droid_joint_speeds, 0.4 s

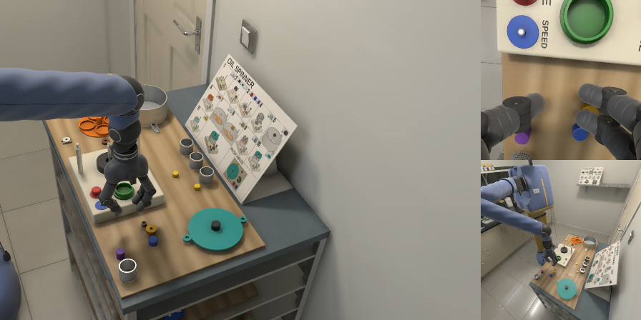R joints 94 45 -119 98 -63 -1 120, 752 -335 101, 0 0 -100, 92 38 0, 34, tips 0 -28 176, 15 28 178, -15 27 178. Torso joints 903. Base. Camera 807 -1327 1141, 17 74 -65, 98 -14 11

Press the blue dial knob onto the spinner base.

[-0.07, -0.04, 0.02, -0.43, 0.02, 0.16, 0.19, 0.78, 0.000, 0.000, 0.000, 0.000, 0.000, 0.000, 0.000, 0.000, 0.000, -0.003, 0.000, 0.000, 0.000]
